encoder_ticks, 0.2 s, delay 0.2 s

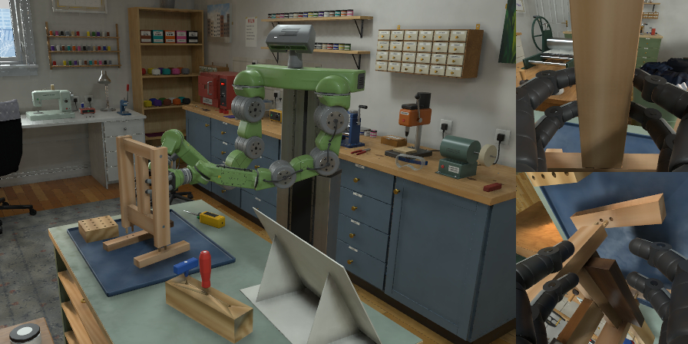R joints 20 -3 35 103 154 121 -25, 573 -309 157, 63 5 -78, -69 50 -52, 50, tips 18 -33 146, 18 33 147, -18 33 146, -18 -33 147. L joints -46 7 54 39 90 42 -25, 673 -199 257, 98 -17 2, -17 -99 0, 42, tips 19 31 143, 18 -27 144, -18 -27 144, -18 31 145. Torso joints 688. Base. Camera 1688 1002 747, -78 -56 -28, -58 81 2
2278,2013,2452,3216,3796,3429,1760,50,18,-33,146,18,33,147,-18,33,146,-18,-33,147,1528,2123,2664,2492,3070,2531,1761,42,19,31,143,18,-27,144,-18,-27,144,-18,31,145,688,0,0,2048

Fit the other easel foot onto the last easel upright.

2277,2012,2452,3218,3796,3429,1760,50,18,-33,146,18,33,147,-18,33,146,-18,-33,146,1528,2123,2657,2493,3059,2529,1766,28,18,-17,117,18,32,101,-19,31,101,-18,-32,100,689,0,0,2048
